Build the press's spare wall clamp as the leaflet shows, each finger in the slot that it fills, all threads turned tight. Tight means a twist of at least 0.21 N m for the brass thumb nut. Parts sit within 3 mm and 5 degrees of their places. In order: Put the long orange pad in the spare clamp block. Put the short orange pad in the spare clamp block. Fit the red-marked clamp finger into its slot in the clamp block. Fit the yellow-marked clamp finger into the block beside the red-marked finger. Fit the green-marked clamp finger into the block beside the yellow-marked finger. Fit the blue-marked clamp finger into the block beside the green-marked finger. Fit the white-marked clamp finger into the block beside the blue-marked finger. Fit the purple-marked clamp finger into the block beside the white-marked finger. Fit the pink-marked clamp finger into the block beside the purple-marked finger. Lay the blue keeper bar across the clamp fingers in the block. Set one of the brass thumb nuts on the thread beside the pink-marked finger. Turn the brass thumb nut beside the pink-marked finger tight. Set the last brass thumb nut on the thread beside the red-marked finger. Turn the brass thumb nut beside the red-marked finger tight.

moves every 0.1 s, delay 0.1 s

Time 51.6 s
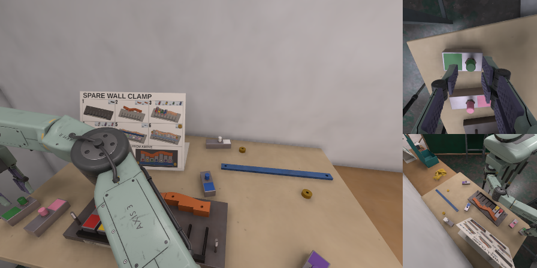C533 R365603325500600500535500594036e454556311

R500514500
R500509500
R500504500
R500502500501500500464
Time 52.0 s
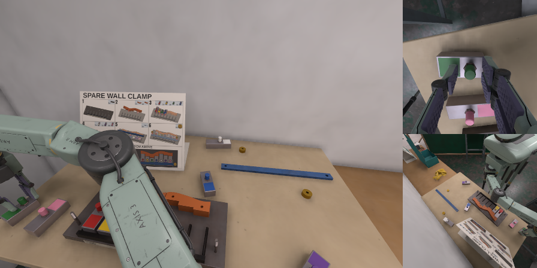C533 R365609325500600500535500594036e454558312

hold
hold
hold
hold
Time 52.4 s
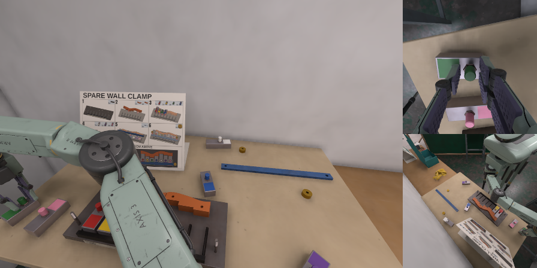C533 R365609325500600501535499594020e454558312

hold
hold
hold
R500499500
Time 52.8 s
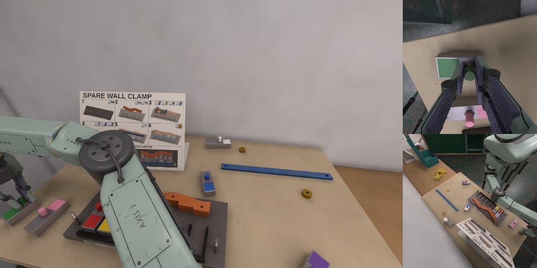C533 R365609325500600501535500594016e454558312

R500495500
R503486499
R510470498500500500500
R521457497499499500500
